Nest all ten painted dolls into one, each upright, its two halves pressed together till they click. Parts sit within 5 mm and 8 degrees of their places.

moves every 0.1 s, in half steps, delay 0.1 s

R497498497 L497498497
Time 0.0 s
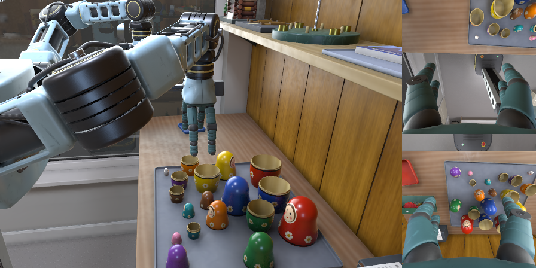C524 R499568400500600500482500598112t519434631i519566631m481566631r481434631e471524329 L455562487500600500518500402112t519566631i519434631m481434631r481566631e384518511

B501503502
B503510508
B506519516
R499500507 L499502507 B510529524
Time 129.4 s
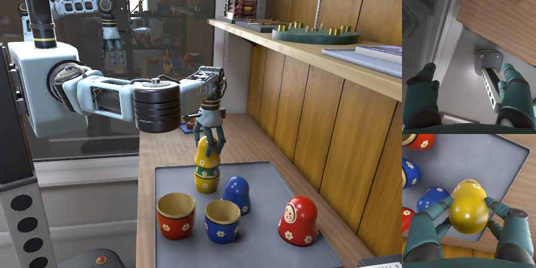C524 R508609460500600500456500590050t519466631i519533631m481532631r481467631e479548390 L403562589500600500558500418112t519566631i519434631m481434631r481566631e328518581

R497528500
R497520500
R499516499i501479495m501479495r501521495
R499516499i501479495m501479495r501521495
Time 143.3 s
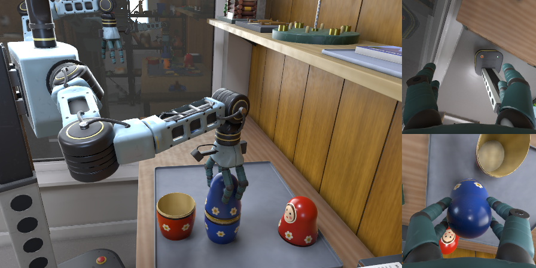C524 R517609407500600500456500590058t519463631i519537631m481539631r481462631e451561369 L403562589500600500558500418112t519566631i519434631m481434631r481566631e328518581

R497518500
R499516499
R499516499
R499520499
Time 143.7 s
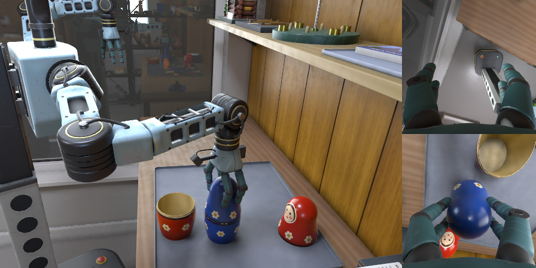C524 R517611407501600500456500590058t519463631i519537631m481538631r481462631e450561369 L403562589500600500558500418112t519566631i519434631m481434631r481566631e328518581

R499520499i501484498m501483498r501516498
hold
hold
hold
R500492497
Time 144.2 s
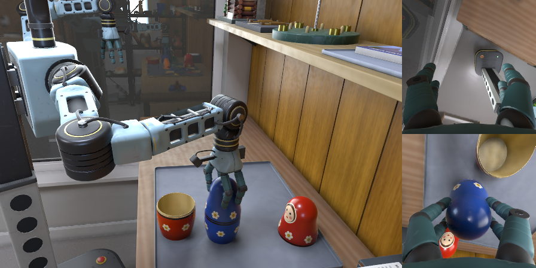C524 R516611407501600500456501590058t519463631i519537631m481538631r481461631e450561369 L402562589500600500558500418112t519566631i519434631m481434631r481566631e328518581

R500466497
R499438499
R492412500i500483498m500482498r500517498
R480398504
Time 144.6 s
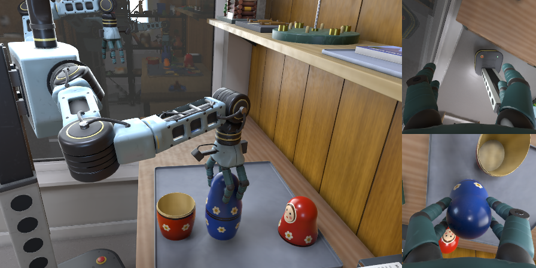C524 R517605406500600500456500590058t519463631i519537631m481538631r481462631e451561369 L404562588500600500558500418112t519566631i519434631m481434631r481566631e328518580

R468388505
R449394507e496484496
R430410508e474478487
R407444509e451478479
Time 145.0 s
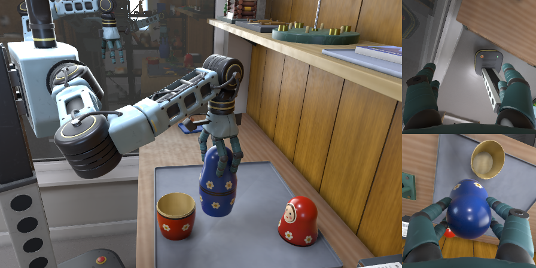C524 R511587407501600500456500590058t519463631i519537631m481538631r481462631e451559369 L403562589500600500558500418112t519566631i519434631m481434631r481566631e328518580

R393474512e427474473
R396504512e420478474
R408518510e420472480
R432524508e432474485
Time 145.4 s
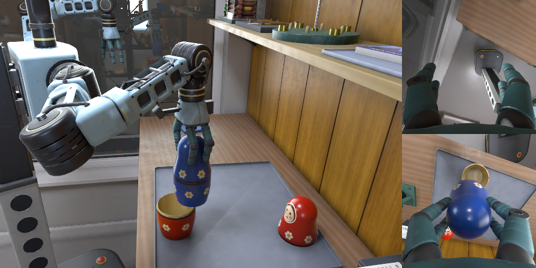C524 R492584410501600499456501590058t519463631i519537631m481538631r481462631e436555364 L403562588500600500558500418112t519566631i519434631m481434631r481566631e328518580

R452520504e446470493
R472512504e466478496
hold
hold
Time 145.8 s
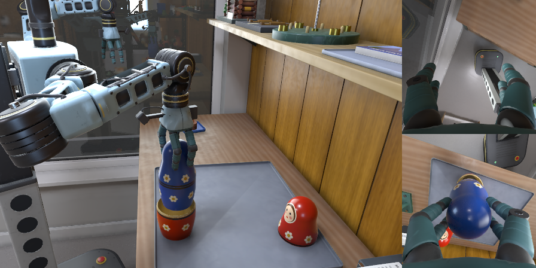C524 R486587410501600500456501590058t519463631i519537631m481538631r481462631e430551363 L403562589500600500558500418112t519566631i519434631m481434631r481566631e328517581

R497498500501500501500
hold
hold
hold
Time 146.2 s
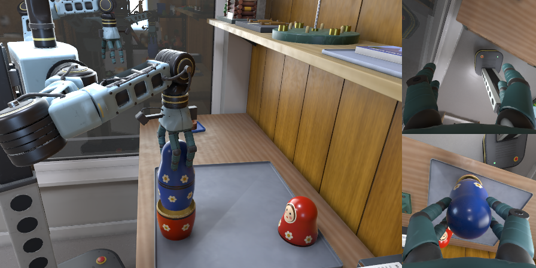C524 R486587410500600500456500590058t519463631i519537631m481538631r481462631e429550363 L403562589500600500558500418112t519566631i519434631m481434631r481566631e328518581

R496510499501500499500
R494526497501500496500
R494548497
R494562497
R496574499e483502498
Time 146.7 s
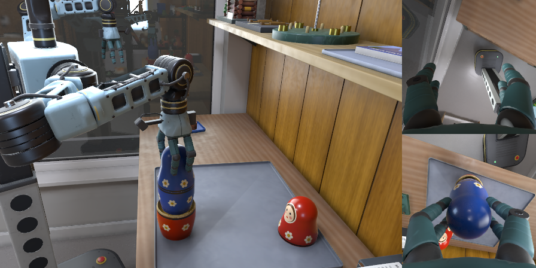C524 R486592410501600501456500590058t519463631i519537631m481538631r481462631e427551363 L403562589500600500558500418112t519566631i519434631m481434631r481566631e328518581

R496578499e487500499
R497570500e493500499
R497554500e500500500
R497534500
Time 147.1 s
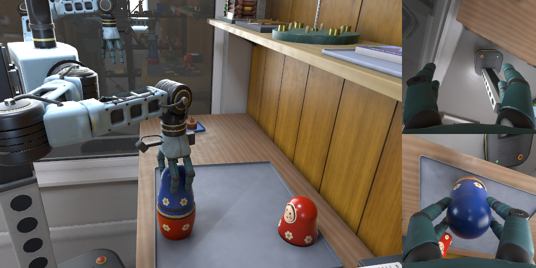C524 R485607410501600501456500590058t519463631i519537631m481538631r481462631e425550363 L403562588500600500558500418112t519566631i519434631m481434631r481566631e328518580

R497520500
R497510500
hold
hold
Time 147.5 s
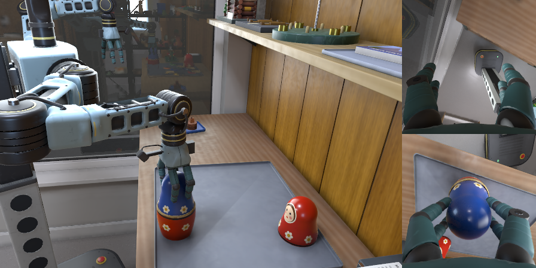C524 R486610410502600501456500590058t519463631i519537631m481538631r481461631e425550363 L403562589500600500558500418112t519566631i519434631m481434631r481566631e328517581

hold
Rt500508499i500487498m500486498r500513499
Rt500503500i500496500m500495500r500504500
R497502500t500499500i500501500m500501500r500499500
R497498500t500497500i500503500m500504500r500497500
R499484499t500495500i500505500m500505500r500496500
R503464500t500488500i500514500m500513500r500489500
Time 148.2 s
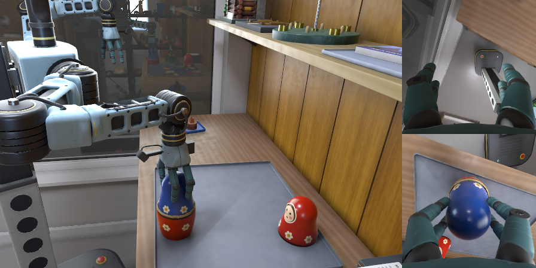C524 R486609410502600501456500590064t519459631i519539631m481541631r481458631e425550363 L403562589500600500558500418112t519566631i519434631m481434631r481566631e328517581

R514438502501500499500i500511500m500509500
R531422507t500494500r500494500
R563422515503500497500e570504508
R593432521503500494500e598506515
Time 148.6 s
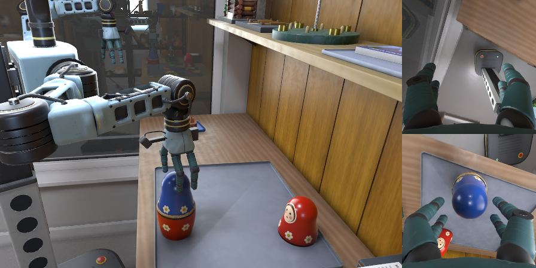C524 R491598411503600501456500590084t519449631i519550631m481550631r481449631e430550363 L403562589500600500558500418112t519566631i519434631m481434631r481566631e328517581

R617454521504498493500
R629476520503498491500
R634500515504500490500
R635514511504500490500
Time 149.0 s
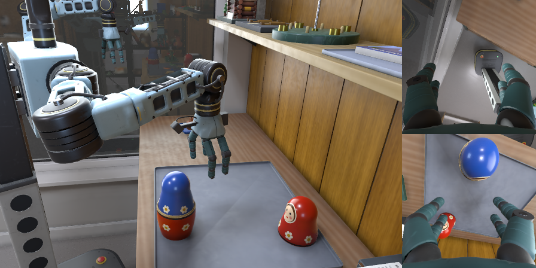C524 R512592415506600504456499590084t519449631i519550631m481550631r481450631e449550367 L403562589500600500558500418112t519566631i519434631m481434631r481566631e328518581

R635524505504500490500
R633532498502500489500
R631540491504502487500
R630544487504502487500
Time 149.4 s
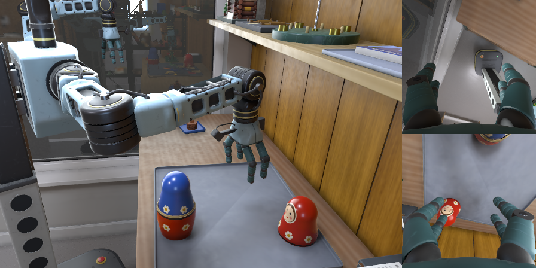C524 R536598415510599506456499590084t519449631i519550631m481550631r481449631e463551375 L403562589500600500558500418112t519566631i519434631m481434631r481566631e328518581

R628548480502500489500
R624550476502500489500
R611548475502500489500
R594542476
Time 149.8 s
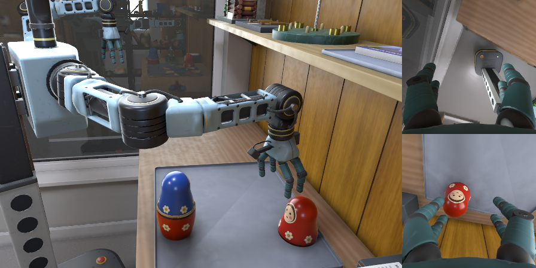C524 R556605412514599509456498590084t519449631i519550631m481550631r481449631e473552383 L403562589500600500558500418112t519566631i519434631m481434631r481566631e328518581

R571532479500500492500
R549522486
R528512491
R511506494498502496500
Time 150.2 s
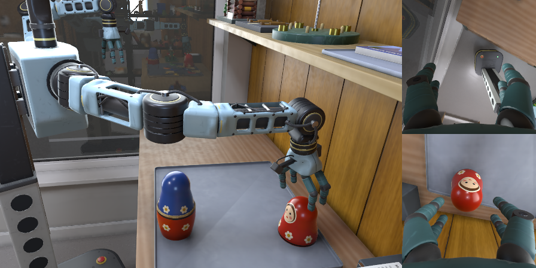C524 R568611408517598510456499590084t519449631i519550631m481550631r481450631e482555396 L403562589500600500558500418112t519566631i519434631m481434631r481566631e328518580

hold
hold
R497498500
hold
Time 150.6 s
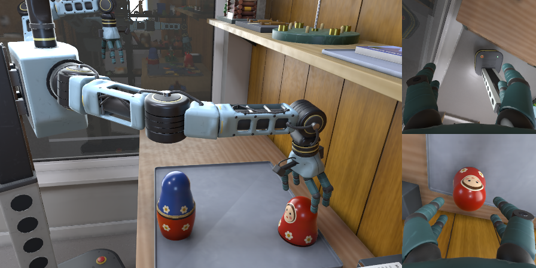C524 R569611408519598509456500590084t519449631i519550631m481550631r481450631e482555396 L403562588500600500558500418112t519566631i519434631m481434631r481566631e328518581

hold
R499510501
R499524501
R497542503
R497556500
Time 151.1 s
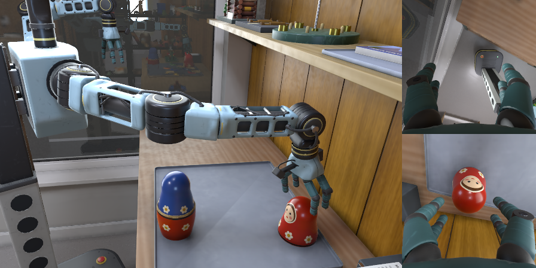C524 R569615408519598509456500590084t519449631i519550631m481550631r481450631e483556396 L403562589500600500558500418112t519566631i519434631m481434631r481566631e328518581

R497556500
R497548500
R497534500
R497522500
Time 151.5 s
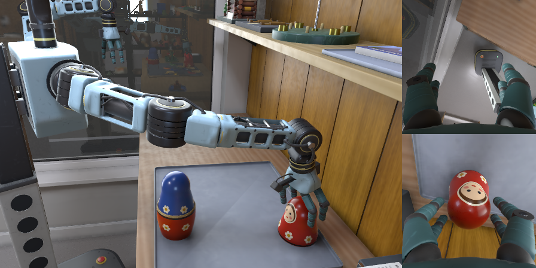C524 R569624408519598509456500590084t519449631i519550631m481550631r481450631e483559397 L403562588500600500558500418112t519566631i519434631m481434631r481566631e328518581

hold
hold
hold
hold
Rt499512500i500489500m500489500r500511500
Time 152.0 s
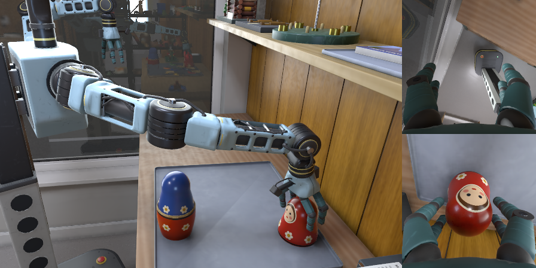C524 R569626408519598509456500590084t519449631i519550631m481550631r481450631e483560398 L403562588500600500558500418112t519566631i519434631m481434631r481566631e328518581

Rt500507501i500491501m500491501r500510501
Rt500504500i500497500m500497500r500504500
hold
Rt500511499i500486499m500486499r500514499
Rt500520498i500470496m500470496r500530496
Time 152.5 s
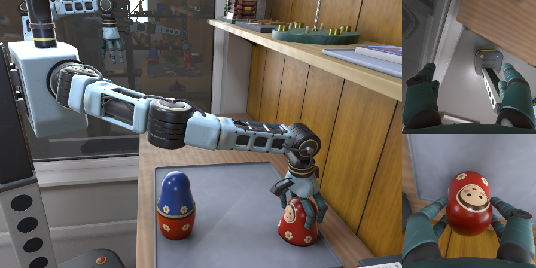C524 R569626408519598509456500590070t519457631i519544631m481543632r481457631e483560398 L403562588500600500558500418112t519566631i519434631m481434631r481566631e328518581

Rt500526496i500460491m500461491r500539491
Rt500523496i500464492m500464492r500535492
R493490499t499520497i500468494m500469494r500530494
R487478499500498500500t499517498i500472495m500473495r500527495
R475458501500496500500t499515499i500475497m500475497r500524497
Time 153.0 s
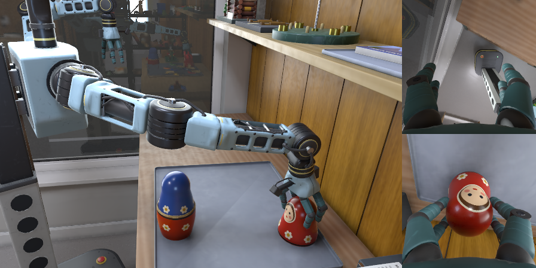C524 R569625408519598509456500590066t519459631i519542631m481542632r481459631e483559396 L403562589500600500558500418112t519566631i519434631m481434631r481566631e328518581

R458442501500494500500t499514499i500477497m500477497r500522497
R436428501501490499500t500513499i500478497m500479497r500520497
R418420500500488500500i500479497
R404416500501486501500i500479498m500479498r500520498
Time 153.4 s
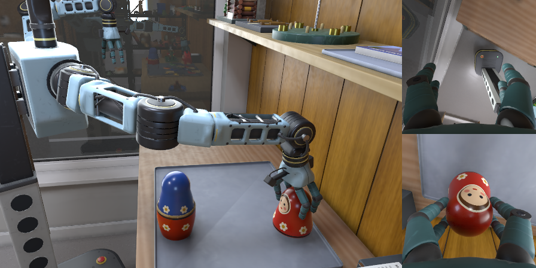C524 R561615408519598509452501588067t519459631i519542631m481542631r481459631e475554385 L403562588500600500558500418112t519566631i519434631m481434631r481566631e328518581

R398416501501484501500
R394420502501484501500t499512499i500480498m500480498r500519498e427480437
R392422501501484501500e427488446
R391426502500484503500
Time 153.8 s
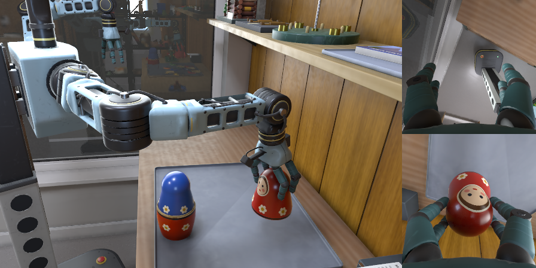C524 R544601409519598511445501583067t519459631i519543631m481542631r481459631e461550374 L403562588500600500558500418112t519566631i519434631m481434631r481566631e328518580

R388428502500482503500
R387432501500482503500
R387434501502482504500
R384436501503482503500
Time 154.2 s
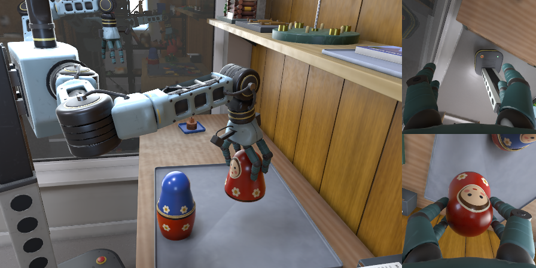C524 R525589409518598513437501578067t519459631i519543631m481542631r481459631e447549367 L403562588500600500558500418112t519566631i519434631m481434631r481566631e328518580

R383438503501482501500e427508478
R381442501500482503500e424512481
R378450501500482503500e426518486
R383466500500482503500
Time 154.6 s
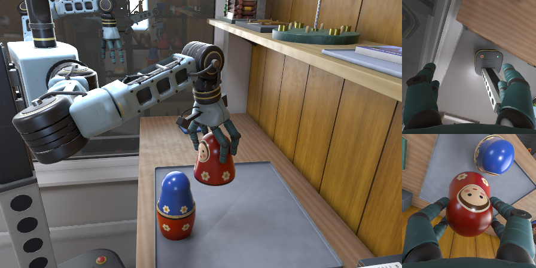C524 R505578410516598514429501571067t519459631i519543631m481542631r481459631e433551363 L403562589500600500558500418112t519566631i519434631m481434631r481566631e328518580

R394484502500482503500
R417504501500486503500
R448520500
R473522500
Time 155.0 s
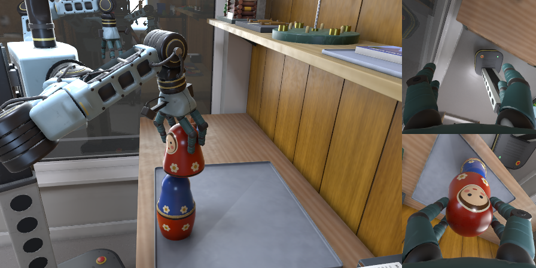C524 R488576410515598515423501564067t519459631i519543631m481542631r481459631e421554363 L403562589500600500558500418112t519566631i519434631m481434631r481566631e328518580

R490514499
R497506500501498501500
hold
hold
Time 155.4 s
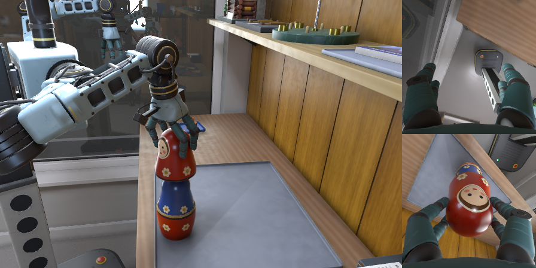C524 R486579410513598516422501563067t519459631i519543631m481542631r481459631e420554363 L403562589500600500558500418112t519566631i519434631m481434631r481566631e328518580

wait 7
R499500499
hold
hold
R498516496
R497538494
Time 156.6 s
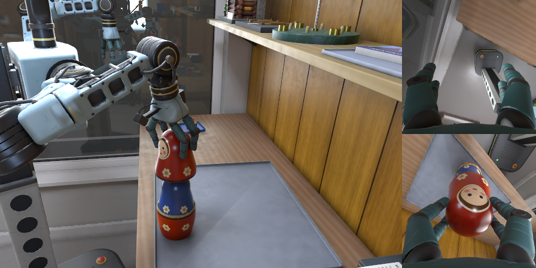C524 R486580410513598516422500563067t519459631i519543631m481542631r481459631e419555363 L403562589500600500558500418112t519566631i519434631m481434631r481566631e328518580

R498564496
R497584497e469514504
R499590499
R499586499
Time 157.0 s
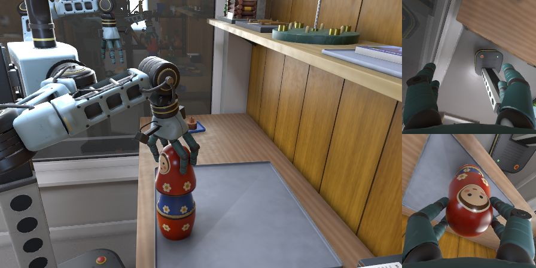C524 R486593410513598516422500563067t519459631i519542631m481542631r481459631e414556363 L403562589500600500558500418112t519566631i519434631m481434631r481566631e328518580

R497568500
R497550500
R497534500
R497524500
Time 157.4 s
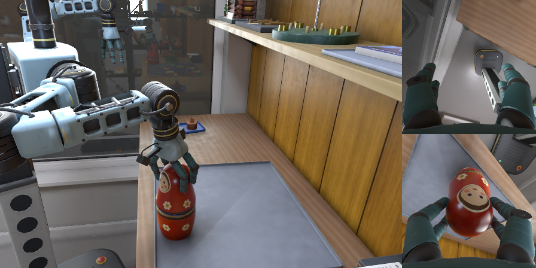C524 R486603410513598516422500563067t519459631i519543631m481542631r481459631e412556364 L403562589500600500558500418112t519566631i519434631m481434631r481566631e328518580

R499518499
R499516499
R499518499
R499522499
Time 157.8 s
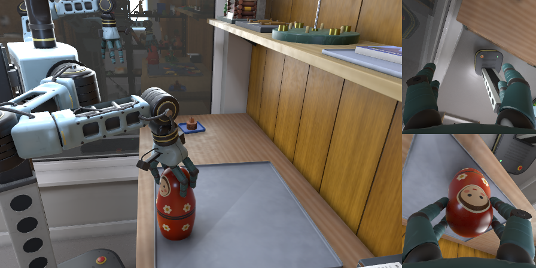C524 R486605410514598516422500563067t519459631i519542631m481542631r481459631e412556364 L403562589500600500558500418112t519566631i519434631m481434631r481566631e328518580

hold
hold
hold
hold
R500498497i500482498m500482498r500518498e500506500
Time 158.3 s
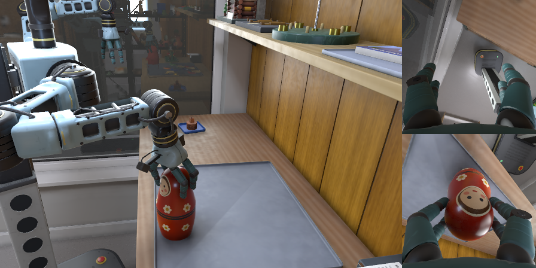C524 R486606410514598516422501562067t519459630i519542631m481542631r481458631e412556364 L403562589500600500558500418112t519566631i519434631m481434631r481566631e328518580

R500484497e504508501
R500476497
R499472499
R497478500
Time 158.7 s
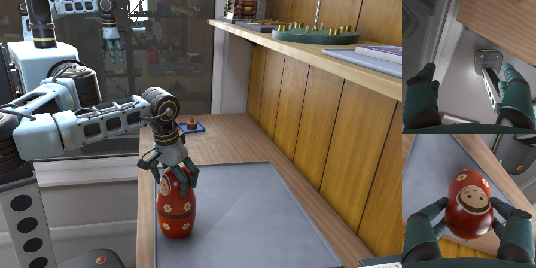C524 R486604410513598516422500563067t519459630i519542631m481542631r481458631e412557364 L403562588500600500558500418112t519566631i519434631m481434631r481566631e328518580

hold
R497490500t500511500i500482499
hold
hold
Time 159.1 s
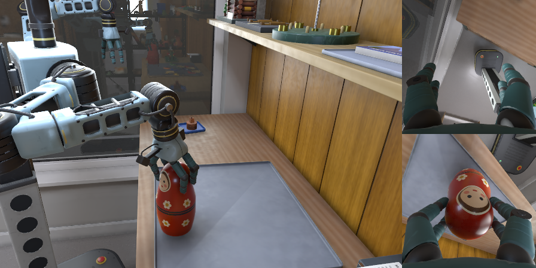C524 R486602410513598516422500563067t519459631i519542631m481542631r481458631e412556364 L403562589500600500558500418112t519566631i519434631m481434631r481566631e328518581

Rt499512499i500480498m500481498r500519498
R497502500t499513499i500479498m500479498r500521498
R497508500t499514499i500478498
R499514499
R499516499
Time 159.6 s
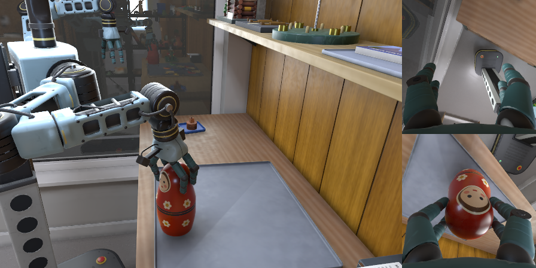C524 R486603410513598516422500563067t519459631i519542631m481542631r481459631e412556364 L403562589500600500558500418112t519566631i519434631m481434631r481566631e328518581

R500512500
R499506501
hold
R497498500
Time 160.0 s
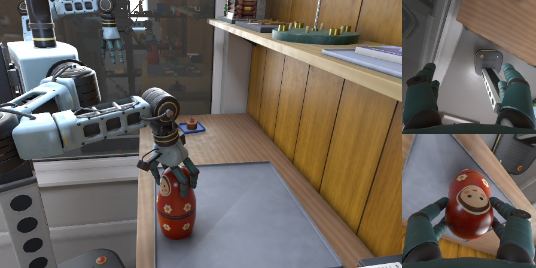C524 R486606410513598516422500563067t519459631i519542631m481542631r481459631e412556364 L403562588500600500558500418112t519566631i519434631m481434631r481566631e328518581

hold
hold
R497500500t500507499i500488499m500488499r500512499
Rt500501500i500499500m500499500r500501500
Rt500498500i500502500m500502500r500498500
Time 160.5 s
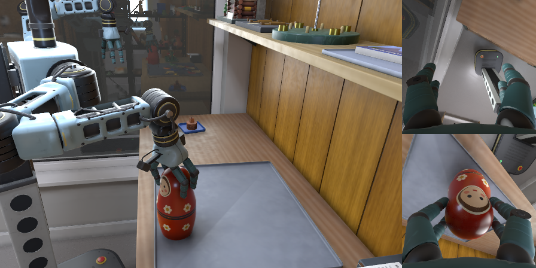C524 R486606410513598516422500563068t519458631i519543631m481543631r481458631e412556364 L403562589500600500558500418112t519566631i519434631m481434631r481566631e328518581

Rt500496500i500504500m500504500r500496500
R499498499t500490500i500509500m500509500r500491500
Rt500489500i500510500m500511500r500489500
Rt500493500i500507500m500507500r500492500
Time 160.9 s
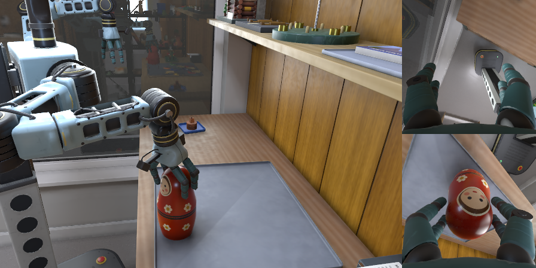C524 R486606410513598516422500563085t519449631i519550631m481551631r481450631e412556364 L403562589500600500558500418112t519566631i519434631m481434631r481566631e328518581

Ri500503500m500503500r500497500
R499494501
R499482501
R500464506
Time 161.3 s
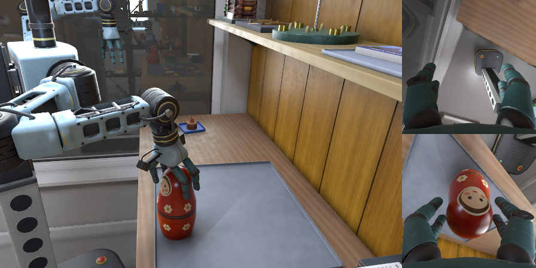C524 R486605410513598516422500563090t519447631i519553632m481554631r481447631e412556364 L403562589500600500558500418112t519566631i519434631m481434631r481566631e328518581

R503446514m500499500e523502496
R510434531e542504493
R516428548
R521428563
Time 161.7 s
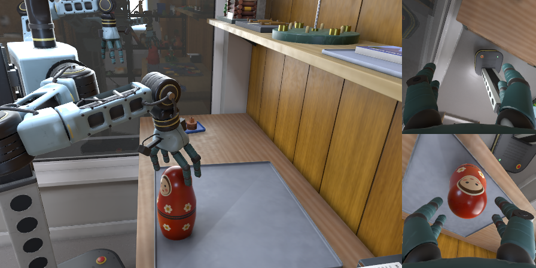C524 R487594414513598516422500563090t519447631i519553632m481553631r481447631e418556363 L403562588500600500558500418112t519566631i519434631m481434631r481566631e328518580

R525432576
R525440578
R524450574
R518460563
